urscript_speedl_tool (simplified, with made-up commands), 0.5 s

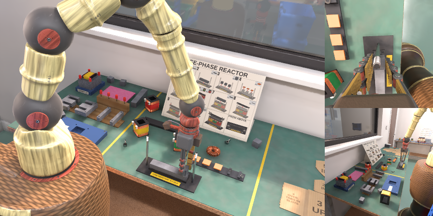R 125 814 826, 0 100 0, -42 0 -91, 29. Base. Camera 878, 3 56 83, 100 -6 0

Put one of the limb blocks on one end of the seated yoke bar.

speedl(in_tool([0.000, -0.001, 0.001, 0.00, 0.00, 0.00]), a=5)
rq_move(170)
set_base([0.000, 0.000, 0.000])
